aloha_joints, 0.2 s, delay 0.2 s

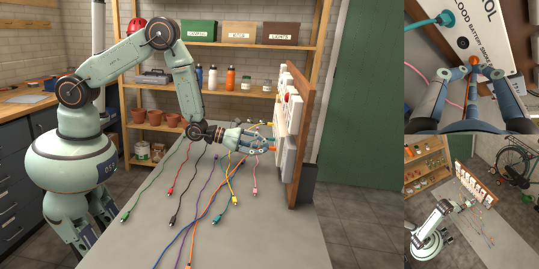R joints -7 45 115 8 -67 57, 657 53 90, 99 -1 -17, 8 -86 50, 0, tips 0 -8 146, 7 5 147, -5 5 145. Torso joints 291. Base. Camera 621 -855 477, -19 91 -36, 98 22 3
[-0.124, 0.787, 2.001, 0.145, -1.166, 0.994, 0.00, 0.000, -0.008, 0.146, 0.007, 0.005, 0.147, -0.005, 0.005, 0.145, 0.291, 0.000, 0.000, 0.000]

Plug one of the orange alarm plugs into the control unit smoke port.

[-0.125, 0.788, 1.993, 0.146, -1.161, 0.993, 0.07, 0.000, 0.001, 0.138, -0.007, -0.004, 0.134, 0.006, -0.003, 0.134, 0.291, 0.000, 0.000, 0.000]
